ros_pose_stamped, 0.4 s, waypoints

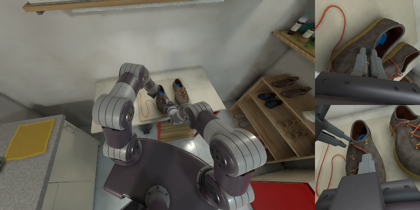R 498 125 1015, 76 47 -46, 52 -85 -1, 0. L 532 221 1019, 42 -9 -90, 86 -28 43, 11. Base. Camera 8 26 1744, 50 18 -84, 34 -94 0
right_pose: {position: {x: 0.4975, y: 0.1252, z: 1.0147}, orientation: {x: -0.822, y: -0.231, z: -0.500, w: 0.144}}
right_gripper: {position: 0.0000}
left_pose: {position: {x: 0.5316, y: 0.2207, z: 1.0186}, orientation: {x: 0.787, y: 0.577, z: 0.145, w: 0.166}}
left_gripper: {position: 0.0112}
base: {forward: 0.0000, left: 0.0000, turn_left: 0.000}

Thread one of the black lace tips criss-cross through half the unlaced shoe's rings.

right_pose: {position: {x: 0.4982, y: 0.1249, z: 1.0115}, orientation: {x: -0.822, y: -0.231, z: -0.500, w: 0.144}}
left_pose: {position: {x: 0.5368, y: 0.2166, z: 1.0076}, orientation: {x: 0.786, y: 0.577, z: 0.145, w: 0.166}}
base: {forward: -0.0001, left: -0.0003, turn_left: 0.000}
